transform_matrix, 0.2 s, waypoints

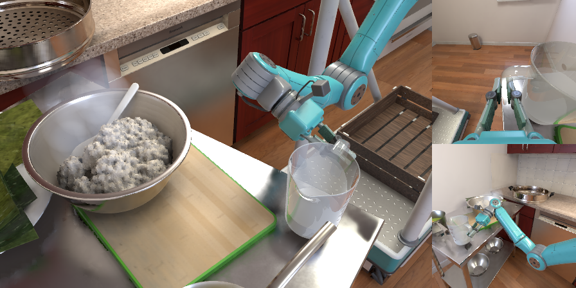R 897 207 998, -14 90 -41, 99 15 -1, 9. Camera 1488 478 1580, -51 -54 -68, -74 68 2
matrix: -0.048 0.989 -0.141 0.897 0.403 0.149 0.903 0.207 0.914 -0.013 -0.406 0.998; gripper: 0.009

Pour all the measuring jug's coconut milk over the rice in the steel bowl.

matrix: -0.038 0.995 -0.097 0.898 0.398 0.104 0.911 0.208 0.917 -0.004 -0.400 1.028; gripper: 0.000
